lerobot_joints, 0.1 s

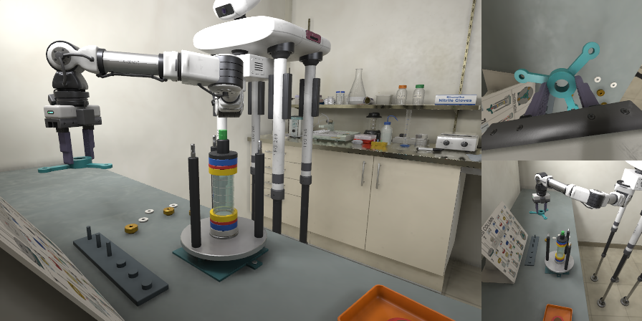R joints -46 102 88 86 78 93 30, 807 21 175, 0 -1 -100, -94 -33 0, 48. Torso joints 677. Base. Camera 1073 735 302, -76 -62 -20, -63 78 0
{"j1.pos": -46.0, "j2.pos": 101.8, "j3.pos": 87.7, "j4.pos": 85.8, "j5.pos": 78.2, "j6.pos": 92.7, "j7.pos": 30.3, "grip.pos": 43, "t1.pos": 676.7, "forward.pos": 0.0, "left.pos": 0.0, "turn_left.pos": 0.0}

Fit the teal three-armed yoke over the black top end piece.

{"j1.pos": -50.0, "j2.pos": 105.5, "j3.pos": 84.0, "j4.pos": 85.2, "j5.pos": 74.7, "j6.pos": 96.8, "j7.pos": 33.9, "grip.pos": 36, "t1.pos": 676.0, "forward.pos": 0.0, "left.pos": 0.0, "turn_left.pos": 0.0}
